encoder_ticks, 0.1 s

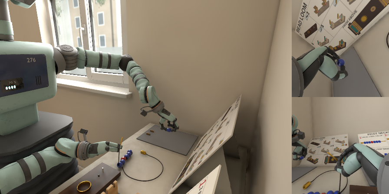R joints 24 15 -69 97 -49 -69 159, 420 80 895, 64 67 -39, 75 -41 53, 0, tips 15 32 90, 16 42 92, 5 37 53. L joints 69 64 -86 96 55 -61 88, 555 297 882, 2 15 -99, -100 -2 -2, 8, tips 15 -25 90, 15 -53 91, 5 -37 54. Torso joints 291. Base. Camera 686 -384 1242, -33 91 -27, 94 34 0
2322,2214,1263,3155,1488,1267,3855,0,15,32,90,16,42,92,5,37,53,2828,2778,1072,3146,2669,1351,3045,8,15,-25,90,15,-53,91,5,-37,54,291,0,0,2048

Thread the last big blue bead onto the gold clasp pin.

2322,2213,1263,3156,1489,1267,3855,0,16,41,86,18,33,85,5,37,54,2818,2807,1100,3265,2689,1289,3166,0,15,-30,88,16,-49,89,5,-37,53,291,0,0,2048
